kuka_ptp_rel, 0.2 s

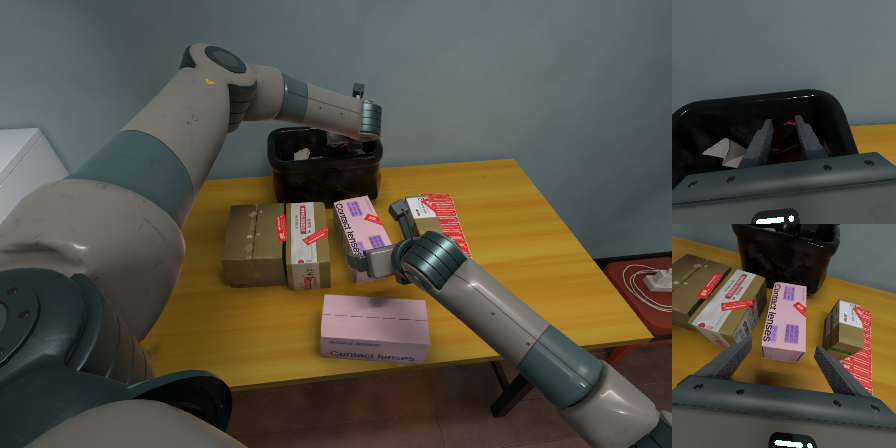R joints 52 -3 -76 92 -153 67 34, 570 293 115, 42 56 -72, 80 -60 0, 116. L joints 89 42 -121 65 46 -57 -79, 827 588 143, 48 58 -66, 77 -64 0, 42. Torso joints 731. Camera 120 54 709, 55 44 -71, 62 -78 0

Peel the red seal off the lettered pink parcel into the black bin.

L: PTP_REL {A1 -0.01, A2 -0.75, A3 0.42, A4 -0.57, A5 0.77, A6 -0.76, A7 -0.24}
